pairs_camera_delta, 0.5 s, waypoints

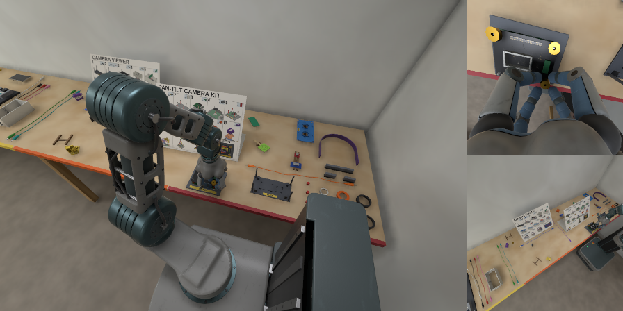R -81 108 808, 0 64 77, 67 57 -48, 24, tips 0 -21 157, 21 0 157, 0 22 157, -22 0 157. Base. Head -74 50. Camera 752, 0 -64 -77

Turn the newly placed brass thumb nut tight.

position x=+0 y=-13 z=-15 rotation rx=+0.0 ry=-4.5 rz=-5.4 grip=-8 thumb thumb_x=+0 thumb_y=+3 thumb_z=+1 index index_x=-4 index_y=+0 index_z=+1 middle middle_x=+0 middle_y=-4 middle_z=+1 ring ring_x=+5 ring_y=+0 ring_z=+1 | base forward=+0 left=+0 turn_left=+0.0
